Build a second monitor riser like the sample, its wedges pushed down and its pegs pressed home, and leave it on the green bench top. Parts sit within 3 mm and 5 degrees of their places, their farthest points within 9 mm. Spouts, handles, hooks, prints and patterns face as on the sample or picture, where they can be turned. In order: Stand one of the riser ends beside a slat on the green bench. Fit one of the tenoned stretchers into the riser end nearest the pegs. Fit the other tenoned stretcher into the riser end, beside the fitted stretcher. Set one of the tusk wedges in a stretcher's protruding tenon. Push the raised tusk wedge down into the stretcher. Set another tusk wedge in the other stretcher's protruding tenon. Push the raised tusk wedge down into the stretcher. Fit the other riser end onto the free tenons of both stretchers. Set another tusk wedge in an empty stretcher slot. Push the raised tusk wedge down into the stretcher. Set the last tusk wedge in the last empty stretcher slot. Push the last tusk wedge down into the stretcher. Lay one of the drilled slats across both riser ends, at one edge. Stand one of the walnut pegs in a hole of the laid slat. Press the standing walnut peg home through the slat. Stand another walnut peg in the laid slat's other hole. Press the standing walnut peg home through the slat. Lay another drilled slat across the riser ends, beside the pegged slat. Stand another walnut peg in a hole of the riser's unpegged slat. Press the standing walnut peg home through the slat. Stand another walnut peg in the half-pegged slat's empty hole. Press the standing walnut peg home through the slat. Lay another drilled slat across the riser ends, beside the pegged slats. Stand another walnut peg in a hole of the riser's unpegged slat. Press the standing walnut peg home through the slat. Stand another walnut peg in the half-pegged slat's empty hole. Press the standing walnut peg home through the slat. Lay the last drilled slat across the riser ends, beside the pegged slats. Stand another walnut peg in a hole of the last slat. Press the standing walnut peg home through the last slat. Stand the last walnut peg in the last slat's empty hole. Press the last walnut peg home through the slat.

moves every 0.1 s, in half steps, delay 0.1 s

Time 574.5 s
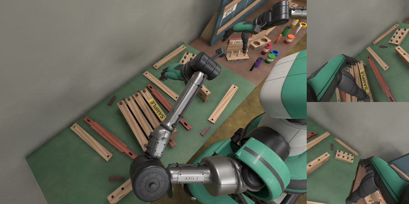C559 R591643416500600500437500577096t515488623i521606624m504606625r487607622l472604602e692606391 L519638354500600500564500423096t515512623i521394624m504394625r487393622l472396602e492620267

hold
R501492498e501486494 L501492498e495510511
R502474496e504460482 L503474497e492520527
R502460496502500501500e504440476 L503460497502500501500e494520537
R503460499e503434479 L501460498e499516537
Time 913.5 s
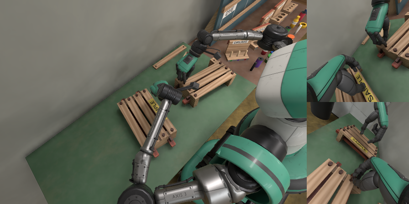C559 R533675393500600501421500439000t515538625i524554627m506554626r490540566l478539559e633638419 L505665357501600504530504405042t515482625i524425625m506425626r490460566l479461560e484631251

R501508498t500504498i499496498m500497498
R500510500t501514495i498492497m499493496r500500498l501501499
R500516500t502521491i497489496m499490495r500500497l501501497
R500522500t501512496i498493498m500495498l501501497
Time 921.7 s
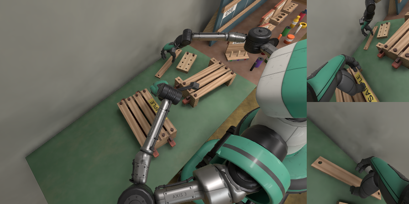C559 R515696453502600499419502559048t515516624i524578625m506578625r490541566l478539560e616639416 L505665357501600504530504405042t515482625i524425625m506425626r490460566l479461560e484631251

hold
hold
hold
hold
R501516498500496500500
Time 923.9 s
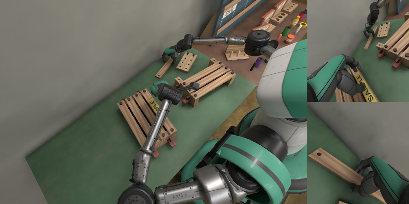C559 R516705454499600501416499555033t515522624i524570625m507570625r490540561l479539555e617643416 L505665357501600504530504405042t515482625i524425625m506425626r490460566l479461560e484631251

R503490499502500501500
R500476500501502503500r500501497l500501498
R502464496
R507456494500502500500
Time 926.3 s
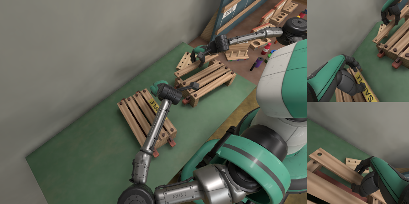C559 R553678422501600499447501585033t515522624i523570626m506570625r490543556l478542551e651630417 L505665357501600504530504405042t515482625i524425625m506425626r490460566l479461560e484631251

R499520497498496504500
R501526498
R500528500t500511498i500494499m500495499
R500522500502500501500t500504500i500498500m500498500
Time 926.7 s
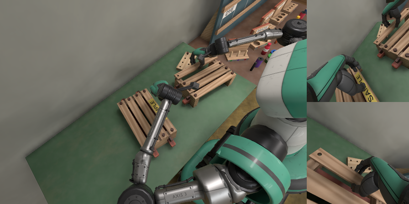C559 R553683422499600499446501584033t515522624i523570626m506570625r490543556l478542551e652632417 L505665357501600504530504405042t515482625i524425625m506425626r490460566l479461560e484631251

R501514498t500499500i500501500m500501500
Rt500499500
Rt500498500i500502500m500502500
Rt500498500i500503500m500502500
Rt500497500i500503500m500503500
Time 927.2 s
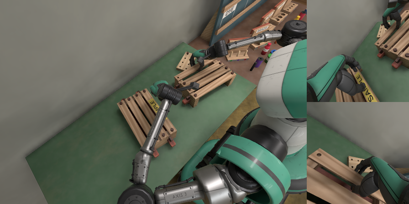C559 R553685422499600500446500584037t514520625i524572626m506572626r490543556l478542551e652633417 L505665357501600504530504405042t515482625i524425625m506425626r490460566l479461560e484631251

Rt500498500i500503500r500499502l500499501
Rr501497503l501497503
R501496498r500498506l500499504
R500478500t501500500r500499504l501499503
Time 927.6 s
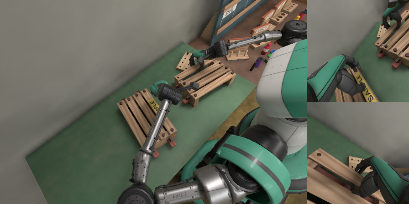C559 R553686422499600500446500584042t514518625i524575626m506575626r490541558l478541552e652633417 L505665357501600504530504405042t515482625i524425625m506425626r490460566l479461560e484631251

R500458504500502500500t501504500i500496500m500497500r500500507l501499506
R498458530500504500500t500506500i500494500m500495500l501499505
R494470557500506500500i500494500m500495500
R491488579498510499500t500505500i500494500m500494500e490490502
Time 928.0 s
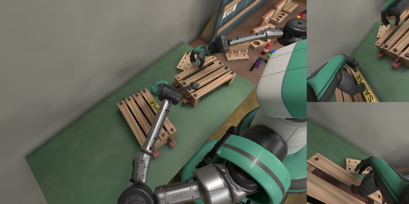C559 R553679425499600500447500585037t515521625i524572626m506572626r490540565l479539558e652631417 L505665357501600504530504405042t515482625i524425625m506425626r490460566l479461560e484631251

R489506594500512500500t500505500e483494503
R490522596501510498500t500503499i500497499m500498499
R491534594501510498500t501508498i499495498m500496498r500500498l500500499
R490542590503510499500t500501500i500499500m500499500r499500500l500500501
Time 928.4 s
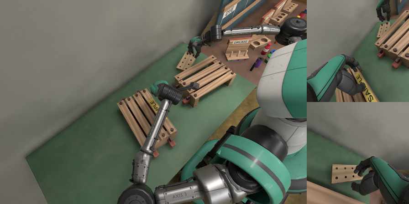C559 R551679444500600499453501588025t515526624i524566626m506567625r490540566l479539559e649631418 L505665357501600504530504405042t515482625i524425625m506425626r490460566l479461560e484631251

R490546585503510499500i500501501r500500501l500500501
R492542571502508501500r500500501l500500501
R496534553502506501500i500501500
R499520528
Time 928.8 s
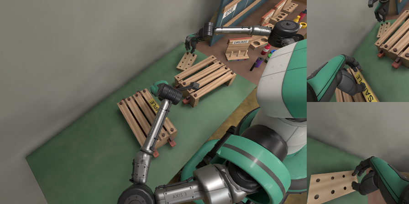C559 R549688462501600499459501591023t515528624i524566626m506566625r490540566l479539560e642634419 L505665357501600504530504405042t515482625i524425625m506425626r490460566l479461560e484631251

hold
hold
hold
R500500500
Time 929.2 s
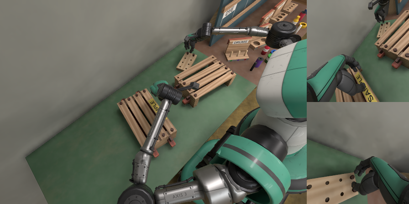C559 R548691466500600499461501592024t515527624i524566625m506566625r490540566l478539560e640635419 L505665357501600504530504405042t515482625i524425625m506425626r490460566l479461560e484631251

hold
R498506504
R496520509
R495530511
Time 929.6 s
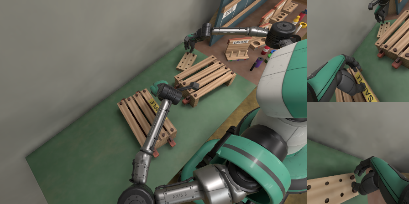C559 R548692466500600500461501592024t515527624i524566625m506566625r490540566l478539560e640635419 L505665357501600504530504405042t515482625i524425625m506425626r490460566l479461560e484631251

R497532507e488504501
R498526504t500505500i500495500m500495500
R499514502
R500506500t500505500i500495500m500495500
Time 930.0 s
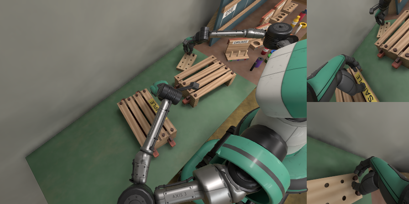C559 R547698468501600499461501592019t515530624i524564625m506564625r490540566l478539560e638637419 L505665357501600504530504405042t515482625i524425625m506425626r490460566l479461560e484631251

Rt500505500i500495500m500495500
R500500500t500504500i500495500m500495500
Rt500504500i500495500m500495500
Rt500501500i500499500m500499500
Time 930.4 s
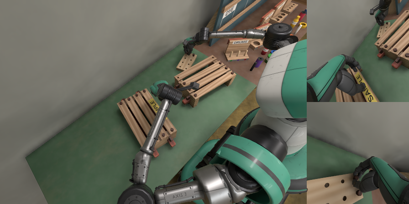C559 R547699468500600500461501592010t515534625i524558626m506558626r490540566l478539560e638637419 L505665357501600504530504405042t515482625i524425625m506425626r490460566l479461560e484631251

Rt500506498i499498499m500498499r500500499l500500499
Rt501511496i499496498m500497497r500500497l501500497
R500486500t501513496i499494498m500495497
R500460500t501511496r500500497l501501497
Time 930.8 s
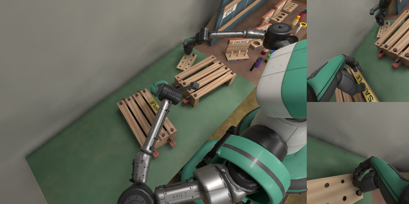C559 R547699468501600500461501592008t515536624i524558626m506558625r490540565l479539558e638637419 L505665357501600504530504405042t515482625i524425625m506425626r490460566l479461560e484631251

R504432495i499493498m500494498r500500497l501501497
R514416489500496500500r500500497
R525408483500490500500t501510497r500500497l500500498
R536408472500486500500r500500497l500500498
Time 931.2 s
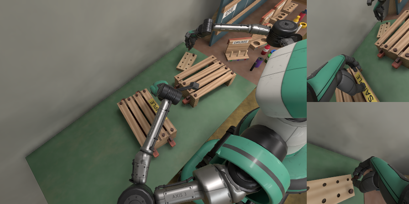C559 R549683466500600500459500591007t515536624i524557626m506557625r490540561l479540555e641633419 L505665357501600504530504405042t515482625i524425625m506425626r490460566l479461560e484631251

R551418459500480500500e567472488
R568440445498474499500t501511497r500501497l500501498e586480479
R580464433498470499500e597492469
R585484428498466499500
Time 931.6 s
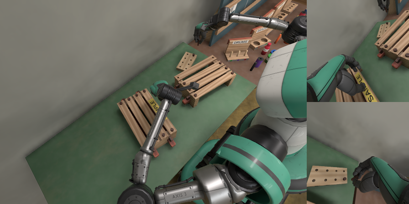C559 R561668456500600500444500583007t515536624i524557626m506557625r490541558l479540553e656628416 L505665357501600504530504405042t515482625i524425625m506425626r490460566l479461560e484631251

R584498430498466499500r500501499l500501499
R580506433498468499500
R560520450498476499500
R528542475498488499500t502511497r499501499
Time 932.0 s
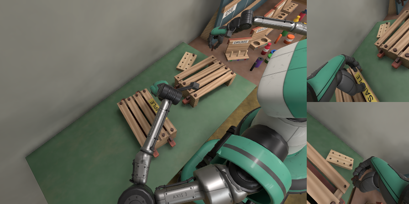C559 R579668442500600501427500568007t515536624i524557626m506557625r490542557l478542551e677629405 L505665357501600504530504405042t515482625i524425625m506425626r490460566l479461560e484631251

R507544494
R499524502
hold
R501500498
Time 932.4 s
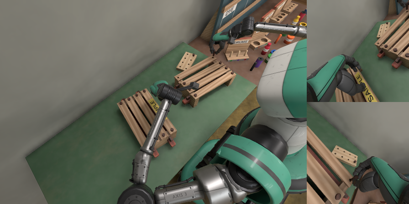C559 R580675440500600500424500565007t516536624i524557626m506557625r490542556l478542551e681630402 L505665357501600504530504405042t515482625i524425625m506425626r490460566l479461560e484631251

hold
R503504499499500502500
R504512500498500505500
R503514499498500505500
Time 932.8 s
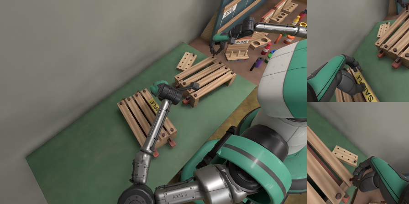C559 R581675440499600499424500566007t516536624i524557626m506557625r490542556l478542551e682630402 L505665357501600504530504405042t515482625i524425625m506425626r490460566l479461560e484631251

R501512498
R501510498
R500510500
R503508497
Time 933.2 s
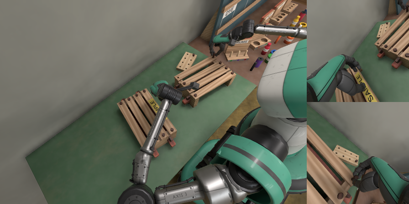C559 R581678440497600499425499566007t516536624i524557626m506557625r490542556l478542551e683630401 L505665357501600504530504405042t515482625i524425625m506425626r490460566l479461560e484631251

R507508490
R510506487
R510504487t501511496i498493497m500497498r500501500
R507502490t500509497i498494498m500496499
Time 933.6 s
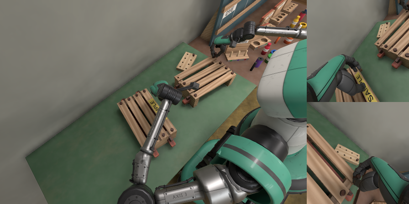C559 R582679438497600499425499566000t516539624i524555625m506554624r490542556l478542551e684630400 L505665357501600504530504405042t515482625i524425625m506425626r490460566l479461560e484631251

R502502495i498494498
R501504498
hold
Rm499496498
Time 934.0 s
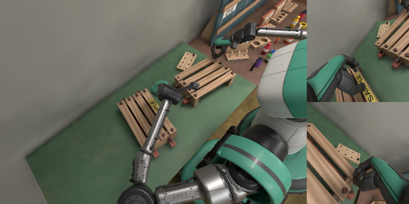C559 R583680437497600499425499566000t516540623i523555625m506554624r490543556l478542551e685630399 L505665357501600504530504405042t515482625i524425625m506425626r490460566l479461560e484631251

hold
hold
R500488500
R500478500
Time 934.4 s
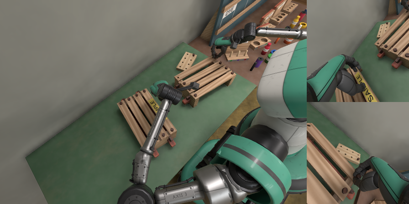C559 R583680437497600499425499566000t516540623i523555625m505553624r490543556l478542551e685630399 L505665357501600504530504405042t515482625i524425625m506425626r490460566l479461560e484631251

R500474500
R500476500
R500484500
hold
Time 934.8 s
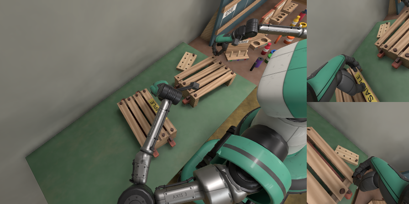C559 R583675437497600499425499566000t516540623i523555625m505553624r490543556l478542551e685629399 L505665357501600504530504405042t515482625i524425625m506425626r490460566l479461560e484631251

hold
Rt499508498i499494498
R500500500
R497506503502500505500
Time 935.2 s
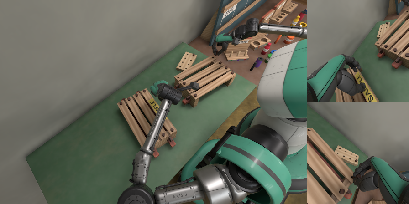C559 R583674437497600499425499566000t515539624i523555625m505553624r490543556l478542551e685629399 L505665357501600504530504405042t515482625i524425625m506425626r490460566l479461560e484631251

R493510506506500511500
R493512506507500514500e511506490
R494512504505500513500e511506490
Re507504494
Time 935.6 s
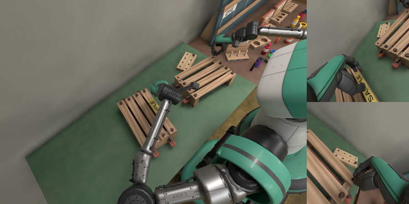C559 R581677438490599502425491565000t515540624i523554625m505553624r490543556l478542551e686630398 L505665357501600504530504405042t515482625i524425625m506425626r490460566l479461560e484631251

hold
R500500500
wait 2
R500504500501500503500
R500510500
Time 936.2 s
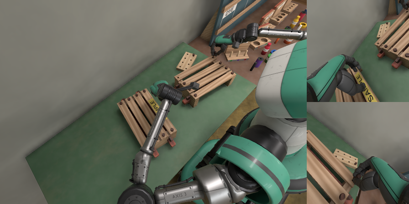C559 R581677439488599503425489565000t515540624i523554625m505553624r490543556l478542551e687630397 L505665357501600504530504405042t515482625i524425625m506425626r490460566l479461560e484631251

R500512500
R500512500
R500512500
R501510498
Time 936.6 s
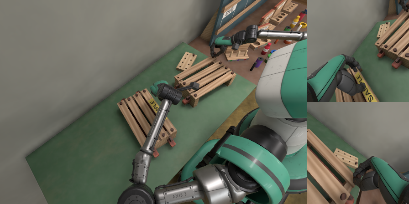C559 R581680439486599503425488565000t515540624i523554625m505553624r490543556l478542551e687630397 L505665357501600504530504405042t515482625i524425625m506425626r490460566l479461560e484631251

R505504494
R508500488
R510500487
R508500486
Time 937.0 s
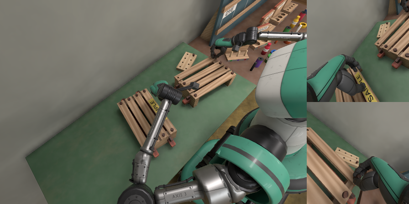C559 R582681438486599503425488565000t515540624i523554625m505553624r490543556l478542551e688630396 L505665357501600504530504405042t515482625i524425625m506425626r490460566l479461560e484631251

R506502492
R503506499t499508497i499494498m500496498
hold
hold
